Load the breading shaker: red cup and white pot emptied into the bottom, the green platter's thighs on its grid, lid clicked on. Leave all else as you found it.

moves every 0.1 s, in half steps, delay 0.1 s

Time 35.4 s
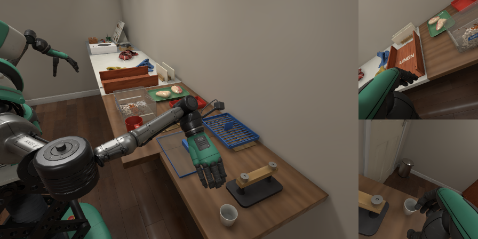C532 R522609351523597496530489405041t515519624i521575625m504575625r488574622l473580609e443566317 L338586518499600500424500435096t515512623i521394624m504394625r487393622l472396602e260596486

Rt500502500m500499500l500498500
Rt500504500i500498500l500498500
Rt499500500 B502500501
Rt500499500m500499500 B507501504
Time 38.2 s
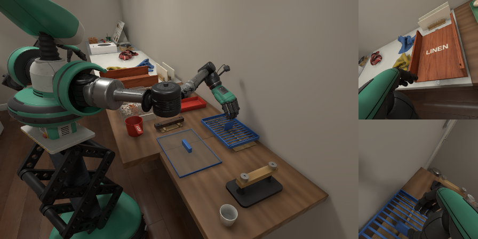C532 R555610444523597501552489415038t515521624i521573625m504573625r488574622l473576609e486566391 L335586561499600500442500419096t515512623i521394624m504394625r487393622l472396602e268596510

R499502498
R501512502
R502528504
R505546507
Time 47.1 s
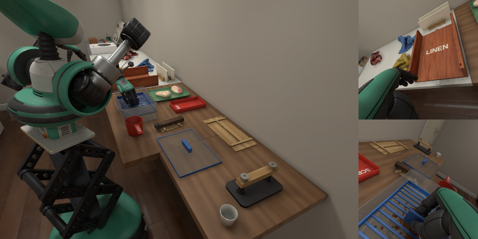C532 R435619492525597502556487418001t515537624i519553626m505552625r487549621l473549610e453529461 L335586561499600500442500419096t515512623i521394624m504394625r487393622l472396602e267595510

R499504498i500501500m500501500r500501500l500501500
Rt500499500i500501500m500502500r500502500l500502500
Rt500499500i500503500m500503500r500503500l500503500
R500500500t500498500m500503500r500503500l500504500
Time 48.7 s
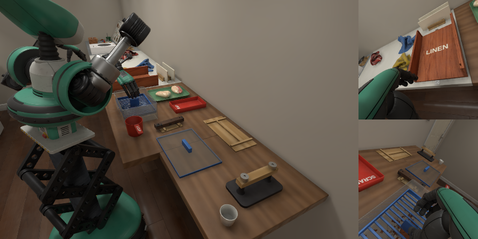C532 R437605495523597503568486428039t515520624i521574625m504574625r487574622l473577610e454523455 L335586561499600500442500419096t515512623i521394624m504394625r487393622l472396602e267595510

R530454541490440507500t500483500i500517500m500517500r500517500l500513499e512482467
R534464544490436507500t500483500i500517500m500517500r500517500l500512497e519490468
R535474548490434507500t500484500i500516500m500517500r500515499l500512495e525494468
R536484550488434507500t500484498i500511499m500515500r500513499l500512495e527500471
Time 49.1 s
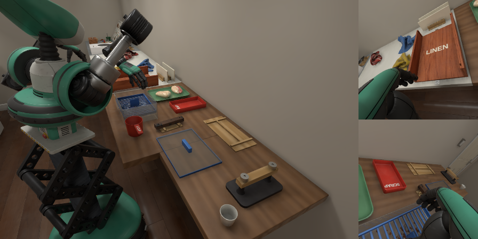C532 R444598504516599504593487465084t515498625i521598626m504597625r487596622l472595607e458520448 L335586561499600500442500419096t515512623i521394624m504394625r487393622l472396602e267595510

R538494554488434507500i500507498r500508500e530508472
R539500555488434507500t500495499i500505499r500506500l500505498e532512473
R541502556490434507500r500504500l500503499
R539500557488434503500
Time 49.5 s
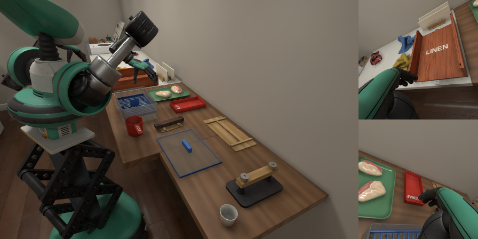C532 R451597515509600500599491511096t515488623i521606624m504606625r487606622l472603603e464522443 L335586561499600500442500419096t515512623i521394624m504394625r487393622l472396602e267595510

R539500555488434498500
R537500556490436496500
R537502558489436494500
R537504556488434492500l500499501
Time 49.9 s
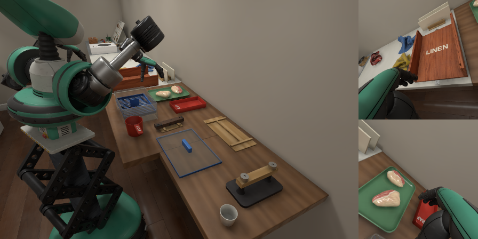C532 R458597526512599496584492554096t515488623i521606624m504606625r487607622l472604602e469526440 L335586561499600500442500419096t515512623i521394624m504394625r487393622l472396602e267595510

R536506554488434492500l499500500
R535514552490434491500l499500500e517522495
R533526551490434491500l500501500e517526499
R530534546489436494500e517530504
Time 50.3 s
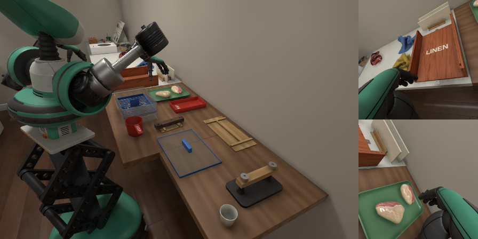C532 R466599537520598494551495586096t515488623i521606624m504606625r487607622l472603603e472531440 L335586561499600500442500419096t515512623i521394624m504394625r487393622l472396602e267595510

R527538543489440494500
R522534532491450495500
R516526522496464495500
R507514512499480498500
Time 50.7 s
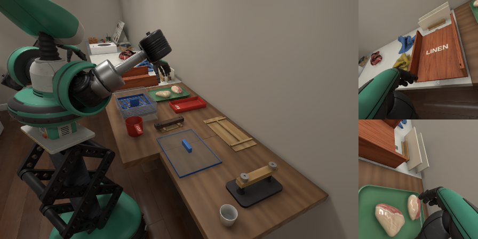C532 R471605544526597496517500598096t515488623i521606624m504606625r487607622l472605602e475537441 L335586561499600500442500419096t515512623i521394624m504394625r487393622l472396602e267595510

hold
hold
hold
R498516501t500503501i500492501m500496500r500496500l500497502
R496536502498498501500t500504501m500495500r500495500l500496502
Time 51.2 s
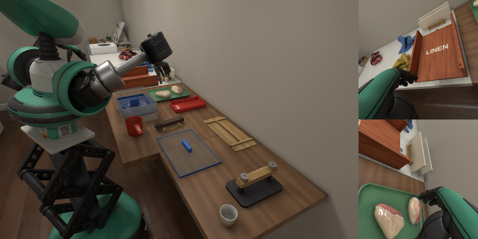C532 R471606544526597497514499599096t515488623i521606624m504606625r487607622l472605602e475538441 L335586561499600500442500419096t515512623i521394624m504394625r487393622l472396602e267595510

R494564502498496501500t500504501m500495500r500495500
R493582505500494500500t500505500m500496500r500495500
R493586503t500505501i500498501m500499500l500498501
R494576502t500502500i500500501m500498500r500498500
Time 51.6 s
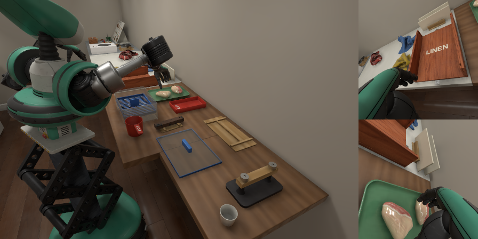C532 R470620545526597497511500599089t515494624i521598625m504599625r487600622l472601604e476544445 L335586561499600500442500419096t515512623i521394624m504394625r487393622l472396602e267595510

R498560501l500499501
R500544500t500502500i500498500m500497500r500497500l501485504
R500528500t500507500i500492499m500492500r500492500l501487504
R500518500t500512500i500490499m500488500r500488500l501495502
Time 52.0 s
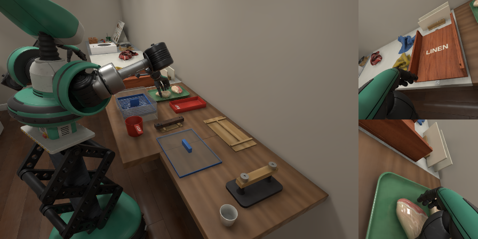C532 R469631545526597497511500599084t515497625i521596626m504597625r487597622l472590608e476548448 L335586561499600500442500419096t515512623i521394624m504394625r487393622l472396602e267595510

Rt500511500i500490500m500488501r500488500l500497501
Rt500511500i500488500m500488500r500488500l500491500
Rt500510500i500487500m500488500r500488500l500488500
Rt500510500i500488500m500488500r500488500l500489500
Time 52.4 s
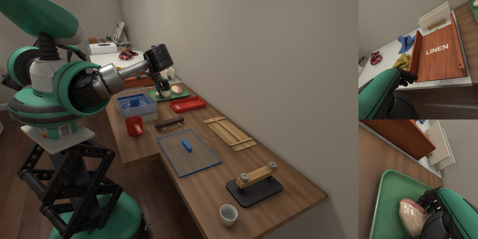C532 R469633545526597497511500599057t515510625i521582625m504582626r487581622l473581609e476549448 L335586561499600500442500419096t515512623i521394624m504394625r487393622l472396602e267595510

Rt500505500i500489500m500488500r500495500l500495500
Ri500498499m500499499r500497500l500499500
Rt500511499i500496499m500499499r500497500l500499500
Rt500516498i500495499m500498498
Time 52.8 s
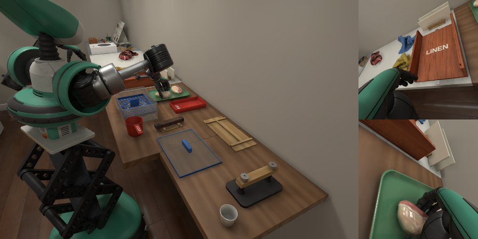C532 R469633545526597497511500599051t515510625i521576625m504576626r487574622l473574609e476549448 L335586561499600500442500419096t515512623i521394624m504394625r487393622l472396602e267595510

hold
Ri500493499m500495499r500496500l500498500
Rt500513498
Rr500496499l500498500
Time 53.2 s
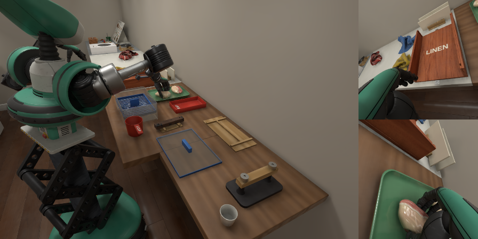C532 R469633545526597497511500599045t515515624i521574625m504575625r487573622l472572609e476549448 L335586561499600500442500419096t515512623i521394624m504394625r487393622l472396602e267595510

Ri500494499m500495499r500496499
Rl500499500
Ri500493499l500499500
Rt500512499r501496500
hold
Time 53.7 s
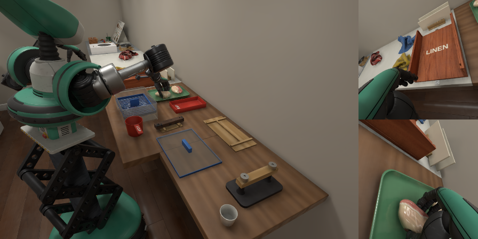C532 R469633545526597497511500599043t516516624i521573625m504574625r487572622l472570609e476549448 L335586561499600500442500419096t515512623i521394624m504394625r487393622l472396602e267595510

Rl500499500
Rt500513498m500495499r500496499
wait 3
Ri500494499
hold
hold
Rt500513498
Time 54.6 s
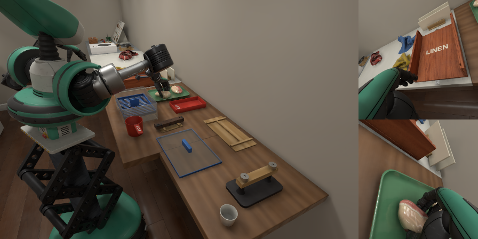C532 R469633545526597497511500599041t516516624i521572625m504573625r487570622l472569609e476549448 L335586561499600500442500419096t515512623i521394624m504394625r487393622l472396602e267595510

hold
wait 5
R499490498
R498478496l500499500
R495456489500506500500e498470486
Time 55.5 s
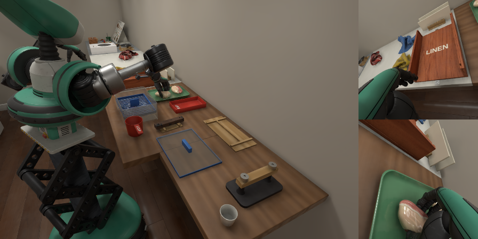C532 R469631545526597497511500599041t516516624i521572625m504573625r487570622l472569609e476548447 L335586561499600500442500419096t515512623i521394624m504394625r487393622l472396602e267595510

R491438478501514502500e497460482
R483426459500528500500
R476428443498540501500
R470428434498546501500
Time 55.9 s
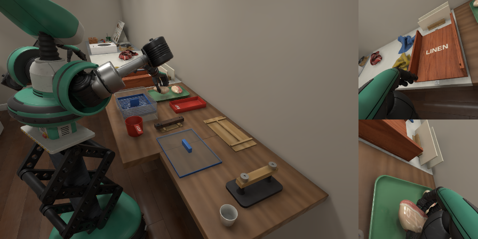C532 R466618537525597493528500596041t516516624i521572625m504573625r487570622l472568609e476539442 L335586561499600500442500419096t515512623i521394624m504394625r487393622l472396602e267595510

R470430430498548501500
R470432428498550501500
R469434426498550501500
R467448423498550501500e480456483
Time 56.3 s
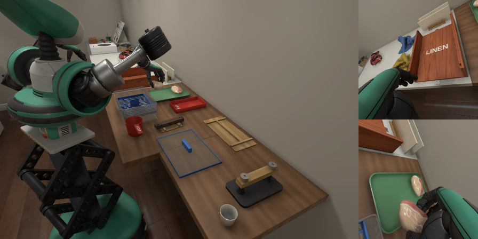C532 R460604523520597485558500581041t516516624i521572625m504573625r487570622l472568609e474530437 L335586561499600500442500419096t515512623i521394624m504394625r487393622l472396602e267595510

R465462417498550501500
R463480412497550499500
R460492406498550501500
R461498403498552501500
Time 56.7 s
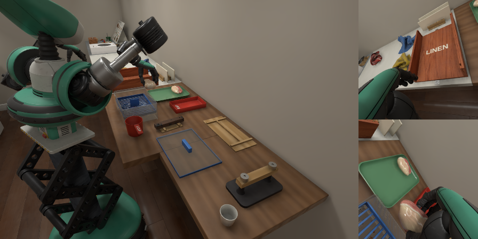C532 R453599505514597480582500557041t516516624i521572625m504573625r487570622l472568609e471524433 L335586561499600500442500419096t515512623i521394624m504394625r487393622l472396602e267595510

R462500405498552501500e487480490
R464500409496548502500
R464504415496544502500
R472504434498536501500
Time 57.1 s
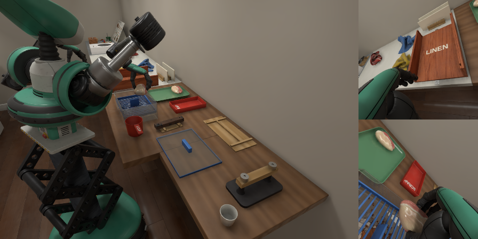C532 R445600487506597476596500527041t516516624i521572625m504573625r487570622l472568609e469521431 L335586561499600500442500419096t515512623i521394624m504394625r487393622l472396602e267595510

R483504455497524499500
R491502478498512501500
hold
hold
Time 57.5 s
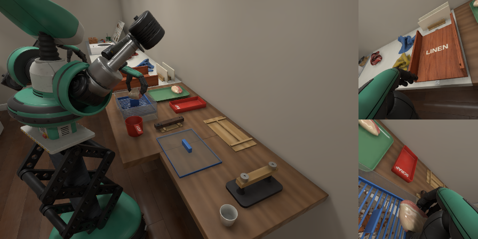C532 R443600481504597475599500516041t516516624i521572625m504573625r487570622l472568609e469521430 L335586561499600500442500419096t515512623i521394624m504394625r487393622l472396602e267595510

R500500500498500501500
hold
hold
R502512499
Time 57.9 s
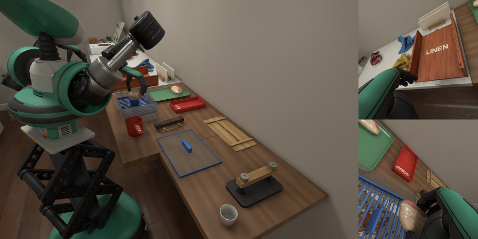C532 R443600481503597474599501516041t516516624i521572625m504573625r487570622l472568609e469521430 L335586561499600500442500419096t515512623i521394624m504394625r487393622l472396602e267595510

R506530498
R507556497e503516523
R506574498e501520534
R502578499
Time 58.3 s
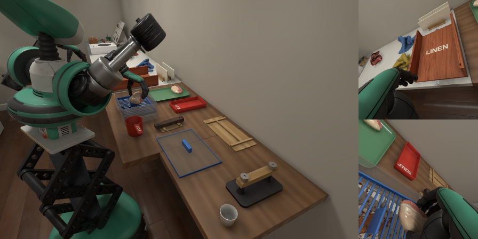C532 R444610480503596474599501516041t516516624i521572625m504573625r487570622l472568609e470524435 L335586561499600500442500419096t515512623i521394624m504394625r487393622l472396602e267595510

R500568500
R500546500
R502524499
R500510500t499506500i500501501m500502501r500503500l500506501
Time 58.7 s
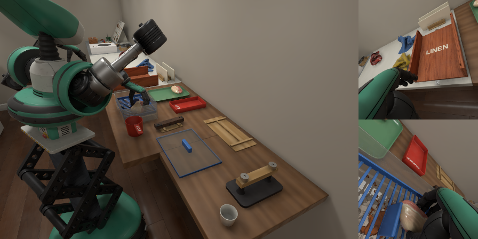C532 R444621480503596474599501516041t516516624i521572625m504573625r487570622l472568609e470528440 L335586561499600500442500419096t515512623i521394624m504394625r487393622l472396602e267595510

R500504500t499494501i500512501m500512501r500514501l500516501
Rt499486500i500519500m500517500r501517501l499523498
R499498498t499487500i500516499m499515499r501515500l501516497
R497496499t500490499i500511499m499510499r500512498
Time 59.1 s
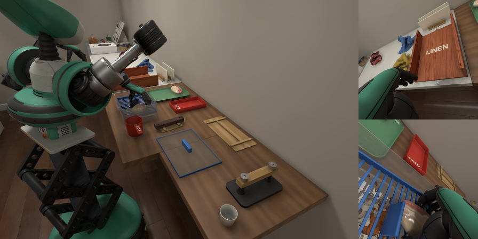C532 R444622480503597474599501516072t515503625i521591626m504590626r488588623l472591609e470528441 L335586561499600500442500419096t515512623i521394624m504394625r487393622l472396602e267595510

R497494499t500496499i500503499m500503499r500506498l501503499
Rt500500499
R497496499t500501500i500499500m500499500l500502499
R497496499
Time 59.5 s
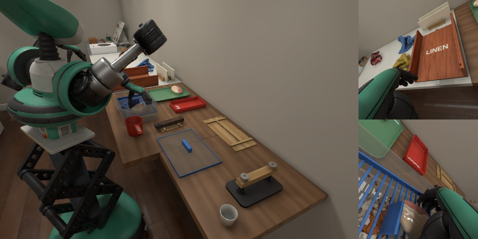C532 R444621480503597474599501516079t515500624i521594625m504594625r488593621l473594607e470528440 L335586561499600500442500419096t515512623i521394624m504394625r487393622l472396602e267595510

R497496499
R498496501l500500501
R498496501l500499501
Rl500499500
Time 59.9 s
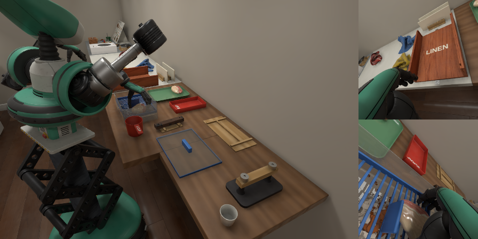C532 R443620480503597474599501516078t515500624i521594625m504593625r488593621l473595607e470528440 L335586561499600500442500419096t515512623i521394624m504394625r487393622l472396602e267595510

R499498498
Rl500501500
hold
hold
R500488500
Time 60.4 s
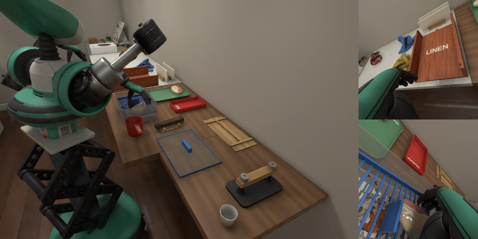C532 R443620480503597474599501516078t515500624i521594625m504593625r488593621l472595607e470527440 L335586561499600500442500419096t515512623i521394624m504394625r487393622l472396602e267595510

R500474500
R500446500
R502420499t500498500i500502500m500502500r500502500l500502499
R504394505503500501500t500493500i500507500m500508500r500507500l500506497e493462442
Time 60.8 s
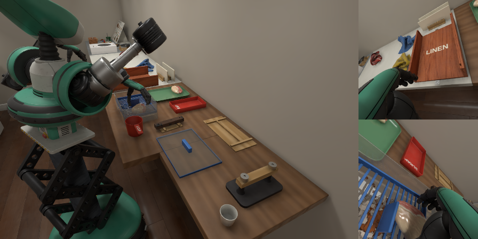C532 R443613480503597474599501516079t515500624i521594625m504593625r488594621l473595607e470524435 L335586561499600500442500419096t515512623i521394624m504394625r487393622l472396602e267595510

R506384508504498500500t500488499i500512499m500513500r500513500l499510495
R511382517506496500500m500510500
R519394529507496501500r500505500
R534422555507496501500
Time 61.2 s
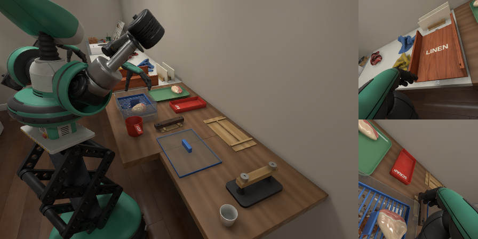C532 R445590483504597478598500517096t515488623i521606624m504606625r488606621l472604602e469518424 L335586561499600500442500419096t515512623i521394624m504394625r487393622l472396602e267595510

R546452578507496501500e495500513
R558480597507496501500e495506535
R563494608509496501500e496512547
R567500613509496501500e495516556
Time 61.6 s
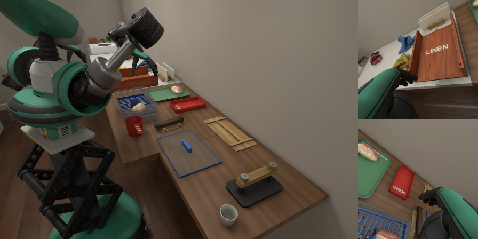C532 R454581499502598483598501520096t515488623i521606624m504606625r488606621l472605602e468519429 L335586561499600500442500419096t515512623i521394624m504394625r487393622l472396602e267595510

R567504613509496501500e493520560
R567508613511496500500
R566514611511496500500
R562530606511496500500
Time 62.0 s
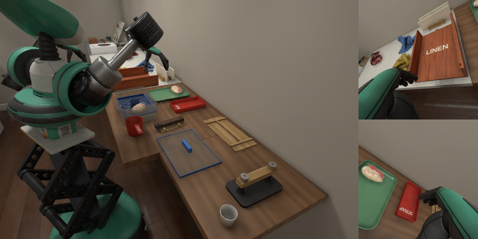C532 R467581522501599488597501523096t515488623i521606624m504606625r488606621l472605602e467524441 L335586561499600500442500419096t515512623i521394624m504394625r487393622l472396602e267595510

R559550599509496501500
R555570594511496500500
R554578592512496502500
R552582587511496500500
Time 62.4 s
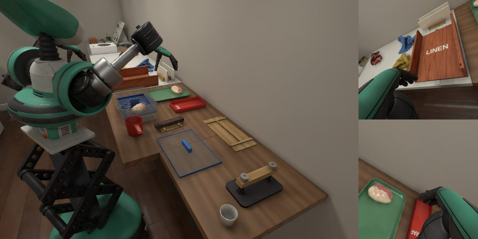C532 R479591542500600494597501525096t515488623i521606624m504606625r488606621l472605602e465535455 L335586561499600500442500419096t515512623i521394624m504394625r487393622l472396602e267595510

R547576580509496501500
R535560561e483564548
R522542543506498500500
R511524521
